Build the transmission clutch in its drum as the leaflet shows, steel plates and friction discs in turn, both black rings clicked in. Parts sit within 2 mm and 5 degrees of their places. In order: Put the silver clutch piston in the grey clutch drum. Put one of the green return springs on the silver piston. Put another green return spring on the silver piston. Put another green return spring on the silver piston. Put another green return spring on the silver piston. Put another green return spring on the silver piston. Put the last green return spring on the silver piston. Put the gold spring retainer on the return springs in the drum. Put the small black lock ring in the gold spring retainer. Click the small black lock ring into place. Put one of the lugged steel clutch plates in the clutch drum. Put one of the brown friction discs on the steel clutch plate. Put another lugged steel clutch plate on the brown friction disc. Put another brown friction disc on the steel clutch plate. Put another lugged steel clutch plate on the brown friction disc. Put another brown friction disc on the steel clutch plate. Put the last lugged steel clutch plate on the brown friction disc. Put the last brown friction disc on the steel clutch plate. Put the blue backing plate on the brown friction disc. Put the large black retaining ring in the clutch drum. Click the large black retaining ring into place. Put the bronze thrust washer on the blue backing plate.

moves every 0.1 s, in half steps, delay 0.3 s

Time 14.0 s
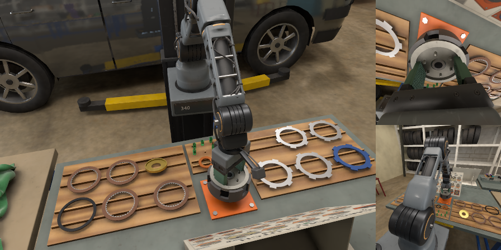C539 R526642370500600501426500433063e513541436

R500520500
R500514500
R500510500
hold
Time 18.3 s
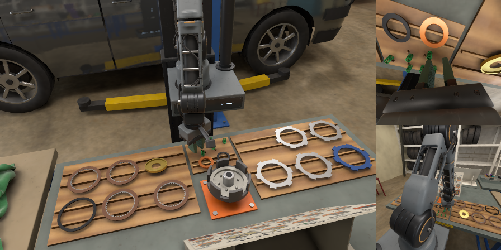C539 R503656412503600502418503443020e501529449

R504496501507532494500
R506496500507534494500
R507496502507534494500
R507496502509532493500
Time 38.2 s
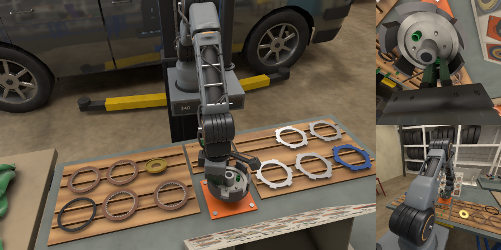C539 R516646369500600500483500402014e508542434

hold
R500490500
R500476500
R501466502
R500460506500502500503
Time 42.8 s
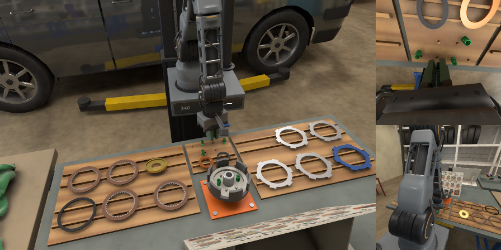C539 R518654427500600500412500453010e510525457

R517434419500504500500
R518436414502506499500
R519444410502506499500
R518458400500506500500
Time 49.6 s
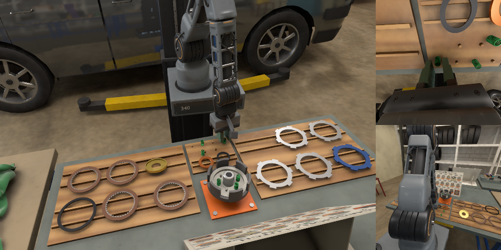C539 R529660429500600500406500465020e519529452

hold
hold
hold
hold
R500490500
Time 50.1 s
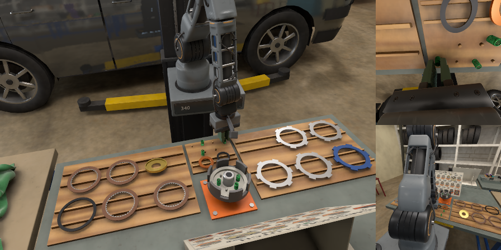C539 R529660429500600500406500465010e519529452

R500478500
R498468501
R497462497
R495458474
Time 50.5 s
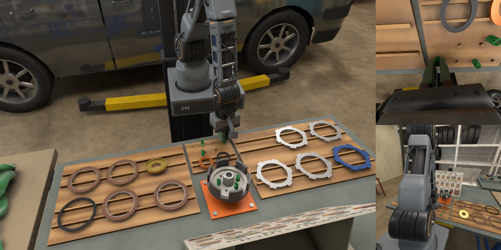C539 R529659429500600500406500465010e518528454

R492454448
R487446429
R484438419
R484438413
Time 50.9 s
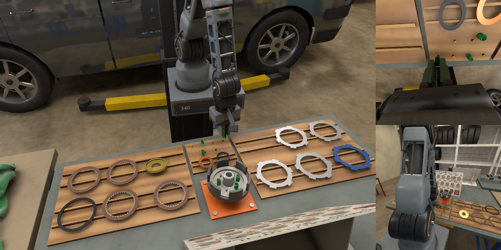C539 R528650425500600500406500465010e514524461

R484444411
R482456403
R481472400
R483492399
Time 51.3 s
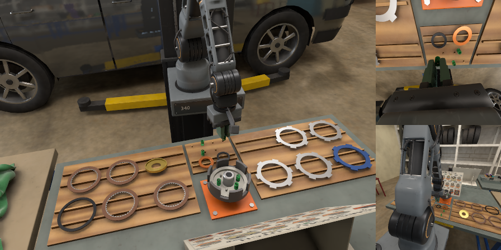C539 R525637407500600500406500466010e510523460

R484506405
R487516431
R492522463
R498516486
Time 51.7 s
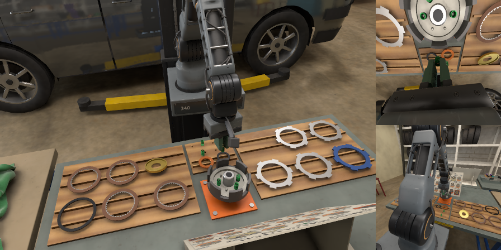C539 R521633383500600501406500466010e509530448

hold
R500500500
hold
R500502500
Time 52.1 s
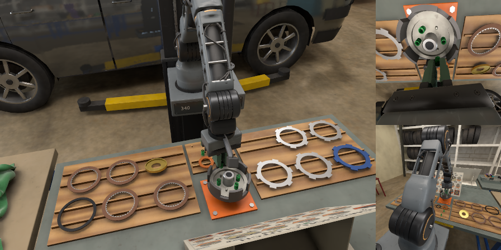C539 R520636377500600500406500466010e509533444

R500512500
R500524500
R500528500
R500526500
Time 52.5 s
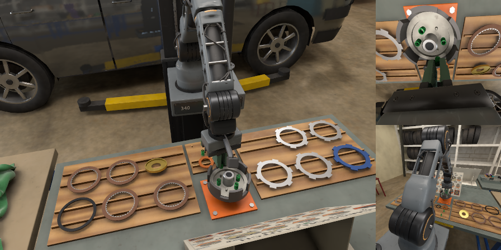C539 R520637378500600500406500466010e509534443

R500524500
R500522500
R500520500
R500514500
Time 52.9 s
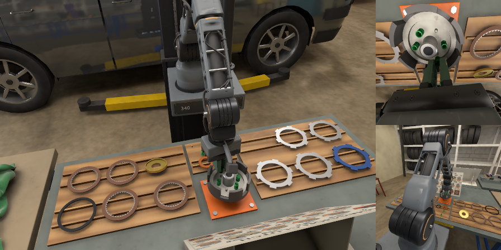C539 R520643377500600500406500466010e510536440

hold
hold
R500500500
hold
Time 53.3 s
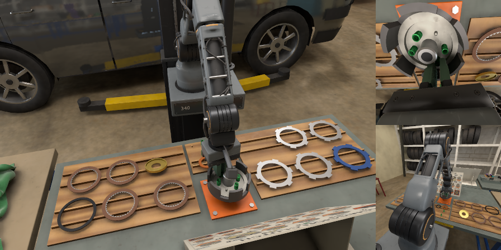C539 R520646377500600500406500466010e510538439

R500500500500500500507
hold
hold
hold
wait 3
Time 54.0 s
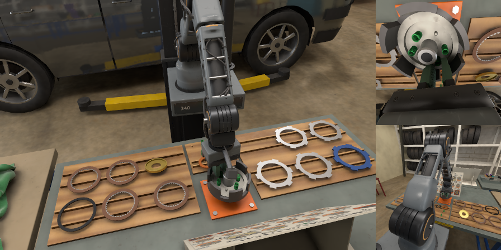C539 R520646378500600500406500466017e510538439

hold
R500490500
R500478500
R500464500
R499458504500500500503
R493466529500504500500
R488478555500508500500
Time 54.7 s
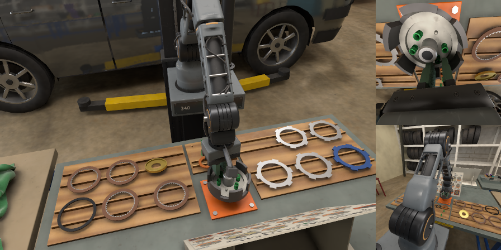C539 R520643378500600500406500466017e510535441

R482490578500512500500
R479504589502514499500
R479518591502514499500
R481532590500512500500
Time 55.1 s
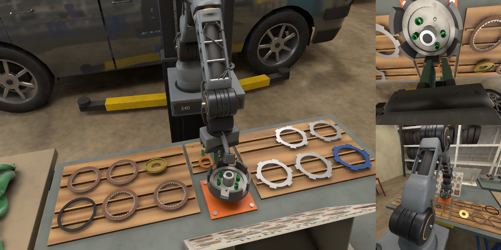C539 R518636386500600500405500469020e508528450

R482546584500512500500
R482554578501514502500
R484558571501514502500
R484554564502512499500
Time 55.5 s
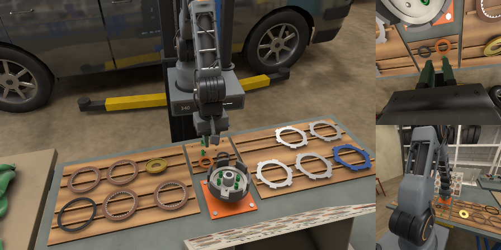C539 R513643408500600500402500481020e506524458

R488540549502512499500
R494524531500510500500
R498512515
hold
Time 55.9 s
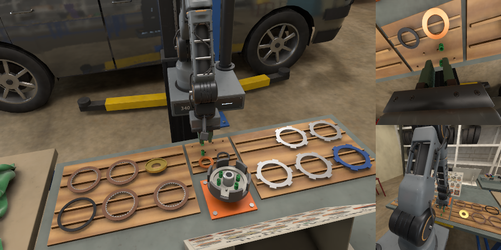C539 R509654422500600500400500491020e506526455

hold
hold
R498510501
R498518501
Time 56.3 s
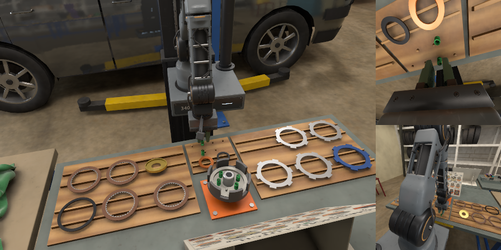C539 R509656424500600500400500493020e506526454

R498522499
R499520498
R500512500
hold
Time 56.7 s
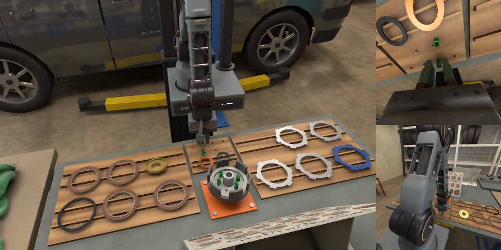C539 R509659424500600500400500492020e506528451

hold
R500498500500500500489
hold
R500500500
hold
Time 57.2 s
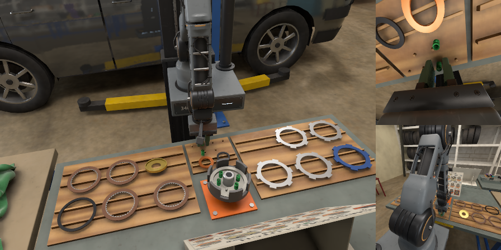C539 R509660424500600500400500492020e506529449

hold
hold
hold
R500500500500500500497
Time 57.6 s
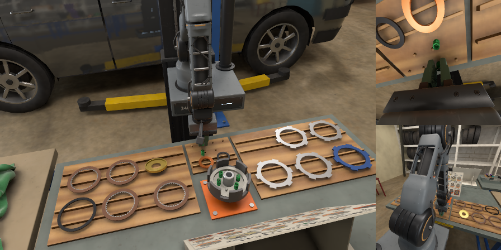C539 R509660424500600500400500492011e506529449

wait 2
R500490500
R500480500
R500470500
R501462496
R506456476
R512450451
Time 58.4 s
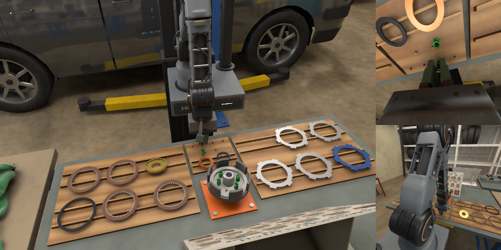C539 R509656423500600500400500492011e506526453

R514440432
R516434423
R520434414
R521442409
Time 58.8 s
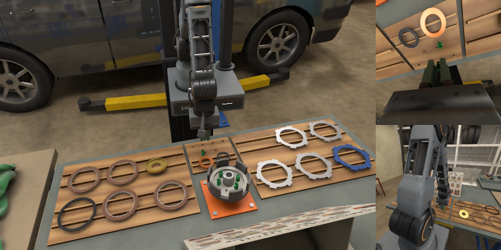C539 R511645414500600500400500492011e506523460

R522460405
R522476399
R523492396
R523500394
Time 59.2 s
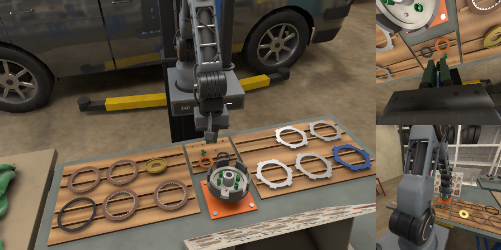C539 R516632394500600500400500493011e507525456

R523506396
R522510405
R514518432
R508522462
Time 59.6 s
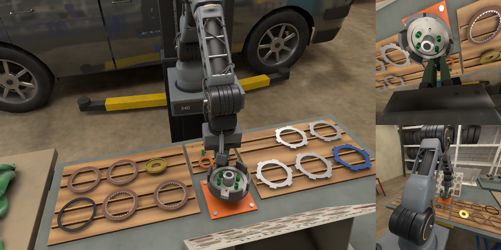C539 R521632371499600501400500492011e510535441

R504514484
R501506496
hold
hold
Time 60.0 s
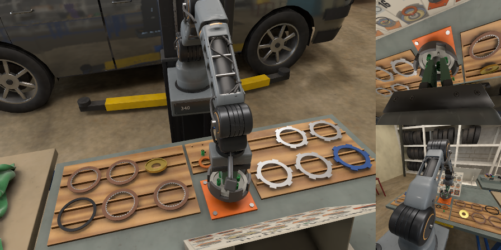C539 R523635361500600501400500493011e511543434

R500514500
R500528500
R498530501
R500524500
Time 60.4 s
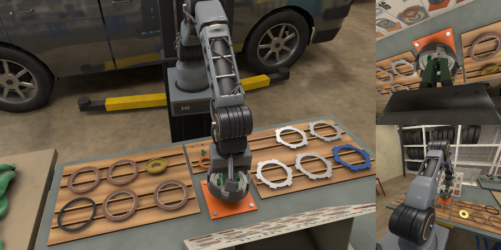C539 R523637361500600500400500493011e511543433

R500524500
R500524500
R500518500
R500514500
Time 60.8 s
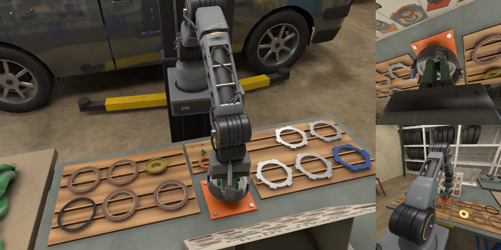C539 R523644361500600500400500493011e512546431

R500508500
hold
hold
R500500500500500500505
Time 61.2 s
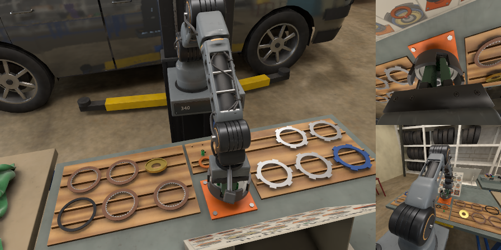C539 R523646361500600500400500493011e512547430

hold
hold
hold
hold
hold
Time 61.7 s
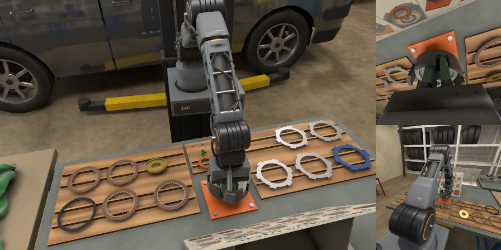C539 R523646361500600500400500493016e512547430

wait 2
R500488500
R500476500
R500466500
R497460505500500500503
R493466527
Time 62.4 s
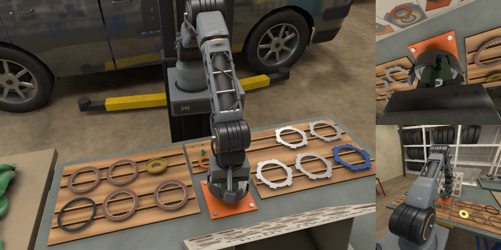C539 R523644361500600500400500493016e512546431

R486476554
R479488576
R477496589
R475500592
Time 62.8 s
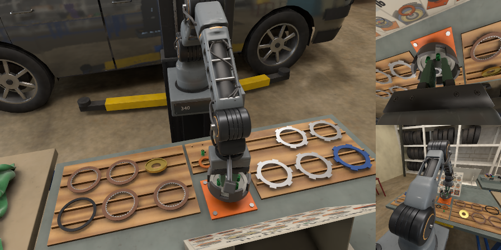C539 R522637365500600500400500493016e510539437

R474504594
R475510592
R477520589
R479538582
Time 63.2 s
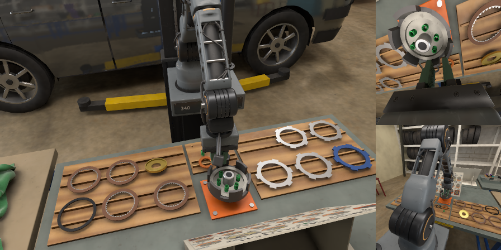C539 R516636387500600500400500493019e508529450

R479556574
R482564563
R485564552
R490548538
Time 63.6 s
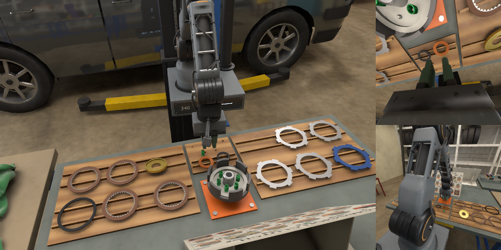C539 R511644405500600500400500493019e506525455

R494532524
R497514511
hold
hold
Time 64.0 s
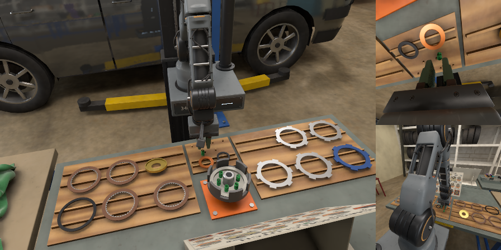C539 R509654414500600500400500492019e505528451

hold
R499510498
R498520499
R498522501
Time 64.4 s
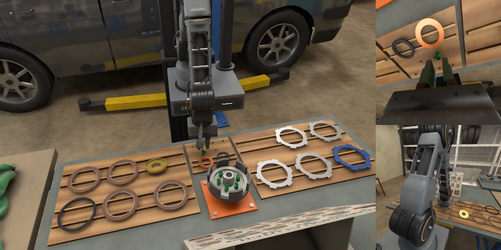C539 R508655415500600500400500492019e505528450

R500518500
R502510499
hold
R500500500
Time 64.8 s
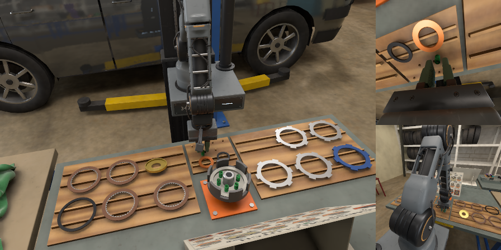C539 R508660415500600500400500492019e505531446

R498500501500502500490
hold
hold
hold
hold
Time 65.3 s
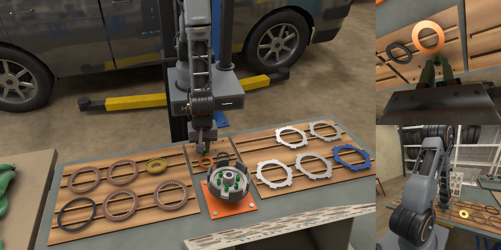C539 R508660415500600500400500493019e506531446

hold
hold
R500500500500500500497
hold
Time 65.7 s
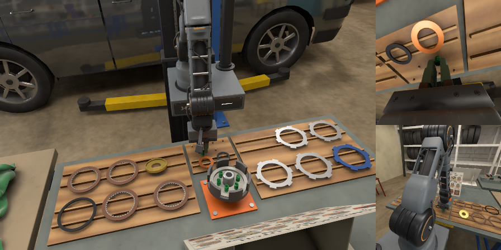C539 R508660415500600500400500493011e506531446

hold
R500490500
R500480500
R501470502
R502462499
R508456485
R516450469
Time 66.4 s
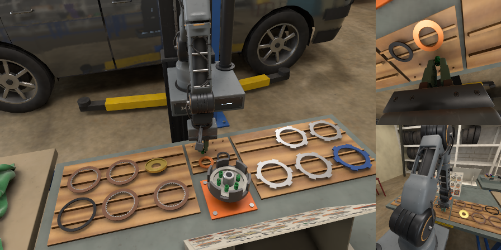C539 R508655415500600500400500493011e505529450

R523440456
R528434451
R530436444
R534444435
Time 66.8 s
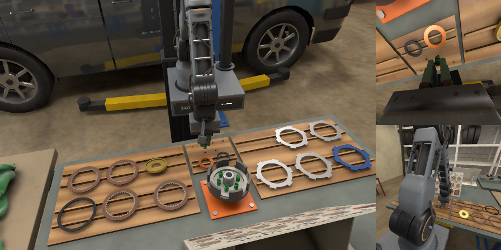C539 R512643407500600500400500493011e506525457

R538460427
R541478422
R541496424
R537510432
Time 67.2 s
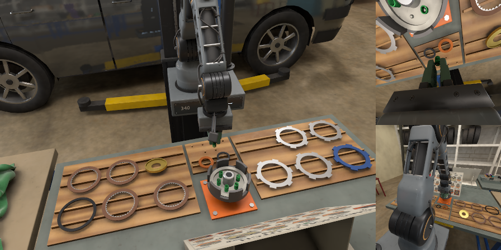C539 R520632393499600500400499493011e508525456

R526518451
R513520473
R504514491
hold
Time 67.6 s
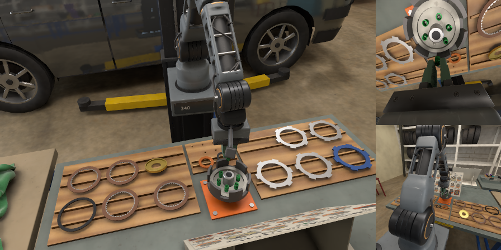C539 R527634380499600501400499493011e512532446

hold
hold
R500512500
R500526500500498500500
R500530500
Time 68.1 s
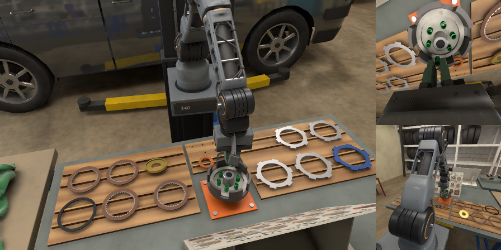C539 R528636379500600500400500493011e513533445

R500526500
R500524500
R500522500
R500518500
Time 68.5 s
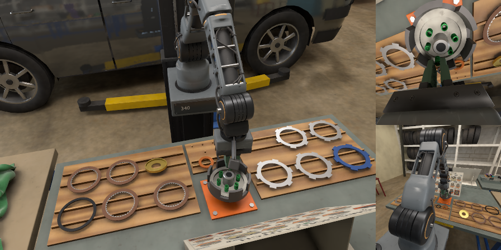C539 R528641379500600500400500492011e513535442

R500514500
hold
hold
hold
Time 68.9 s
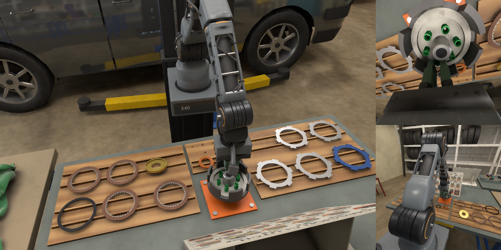C539 R528645379500600500400500493011e514537440

R500500500500500500505
hold
hold
hold
hold
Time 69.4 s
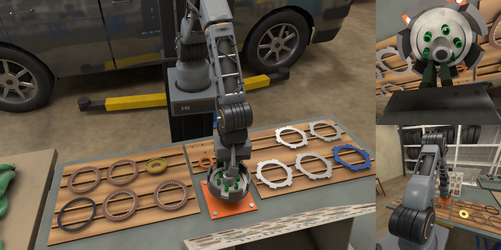C539 R528646379500600500400500493011e514537440

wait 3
R498490501
R498478501
R500466500
R496460501500500500540
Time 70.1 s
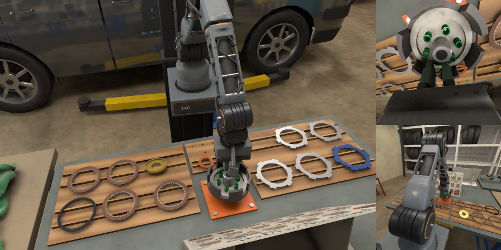C539 R528645379500600500400500492016e514537440

R472466510498498499540
R442476522496498499540
R419488529494496500540
R405498532494494500540
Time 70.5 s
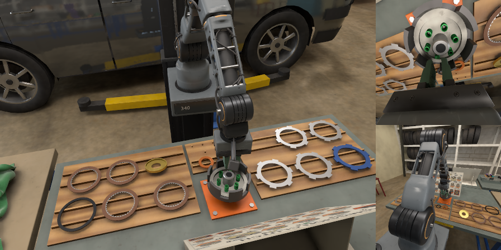C539 R527638380500600500400500492016e512533445

R400504536492494500540
R400506536492494500539
R404518535492494500500
R405532532491494498500
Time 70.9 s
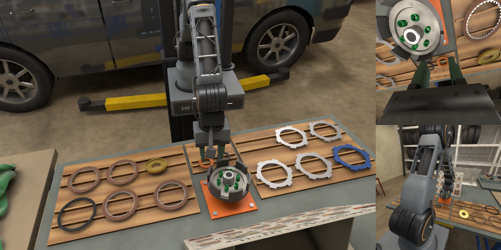C539 R505636387501600494401500488056e503527452

R411548531492494500500
R419558529494496500500
R423562527494496500500
R426558524492494500500
